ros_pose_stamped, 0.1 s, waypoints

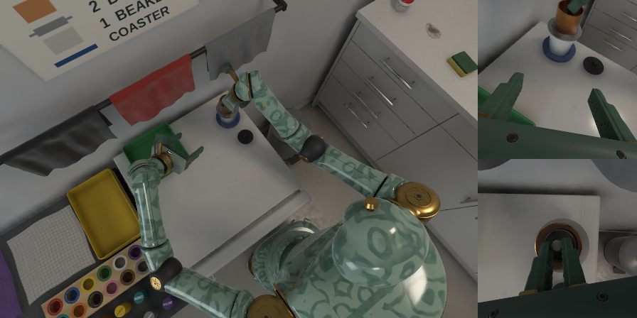R 712 -47 996, 45 12 -88, 26 -97 0, 12. L 644 154 1009, 31 -76 -57, -93 -38 1, 80. Base. Camera 299 198 1795, 25 -18 -95, -57 -82 0
right_pose: {position: {x: 0.7121, y: -0.0473, z: 0.9956}, orientation: {x: -0.963, y: -0.126, z: -0.238, w: 0.030}}
right_gripper: {position: 0.0124}
left_pose: {position: {x: 0.6442, y: 0.1544, z: 1.0089}, orientation: {x: 0.736, y: -0.493, z: 0.383, w: 0.261}}
left_gripper: {position: 0.0801}
base: {forward: 0.0000, left: 0.0000, turn_left: 0.000}

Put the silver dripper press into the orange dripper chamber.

right_pose: {position: {x: 0.7118, y: -0.0473, z: 0.9922}, orientation: {x: -0.962, y: -0.126, z: -0.240, w: 0.030}}
right_gripper: {position: 0.0097}
left_pose: {position: {x: 0.6440, y: 0.1539, z: 1.0086}, orientation: {x: 0.736, y: -0.493, z: 0.383, w: 0.261}}
base: {forward: -0.0002, left: 0.0006, turn_left: 0.000}
